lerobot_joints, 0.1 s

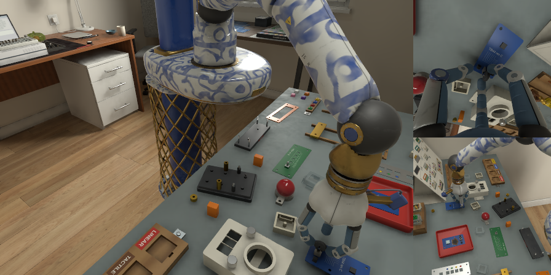R joints 29 68 16 65 -20 50 65, 612 -202 43, -1 0 -100, 27 -96 0, 29, tips 0 -27 146, 17 10 149, -18 9 149. Torso joints 584. Base. Camera 709 -555 480, -65 52 -56, 63 78 -2
{"j1.pos": 28.7, "j2.pos": 67.9, "j3.pos": 16.3, "j4.pos": 65.1, "j5.pos": -20.1, "j6.pos": 49.9, "j7.pos": 65.2, "grip.pos": 20, "thumb_x.pos": 0.0, "thumb_y.pos": -26.9, "thumb_z.pos": 146.2, "index_x.pos": 17.3, "index_y.pos": 9.7, "index_z.pos": 149.0, "middle_x.pos": -18.0, "middle_y.pos": 9.2, "middle_z.pos": 148.8, "t1.pos": 584.0, "forward.pos": 0.0, "left.pos": 0.0, "turn_left.pos": 0.0}

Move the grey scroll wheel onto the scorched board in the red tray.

{"j1.pos": 28.7, "j2.pos": 65.3, "j3.pos": 16.5, "j4.pos": 66.5, "j5.pos": -19.5, "j6.pos": 51.2, "j7.pos": 65.2, "grip.pos": 18, "thumb_x.pos": 0.0, "thumb_y.pos": -27.1, "thumb_z.pos": 146.3, "index_x.pos": 14.6, "index_y.pos": 9.1, "index_z.pos": 148.0, "middle_x.pos": -15.1, "middle_y.pos": 8.3, "middle_z.pos": 147.9, "t1.pos": 584.0, "forward.pos": -0.1, "left.pos": -0.1, "turn_left.pos": 0.0}
